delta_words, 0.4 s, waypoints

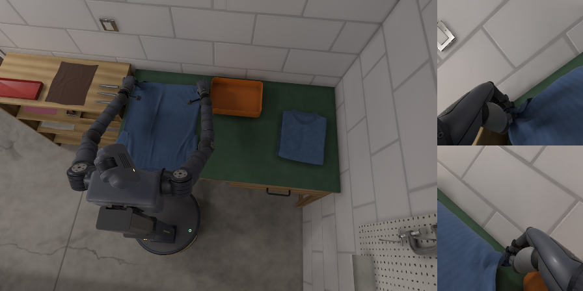R -121 1515 1018, -11 82 56, -15 -57 80, 0, tips 14 44 123, 23 51 126, 3 48 126, -12 47 122, -27 49 110. L -551 1515 1047, 8 82 57, -11 57 -81, 0, tips 16 -37 122, 22 -48 125, 4 -43 124, -13 -47 121, -28 -49 109. Base. Camera 2361, 0 93 36, 100 0 0

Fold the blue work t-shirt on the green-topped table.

R up 2 away 4 tipaway 1 ccw 1t507539474i495472485m503486492r500500500l500501500 L up 1 away 4 tipaway 1 cw 1 open 1t504464479i496525486m502508494r500500500 B500500500
